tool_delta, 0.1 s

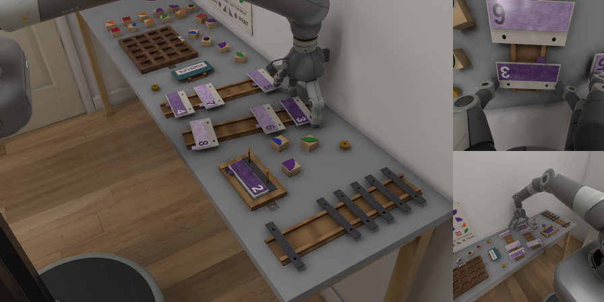R 161 695 972, 3 100 2, -29 -1 96, 114, tips 0 -71 176, 30 118 163, 0 66 179, -30 117 163. Camera 723, -4 66 75, 100 7 0

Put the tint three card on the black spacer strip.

R500499477500500499485t500521501i500492506m500472499r500492506
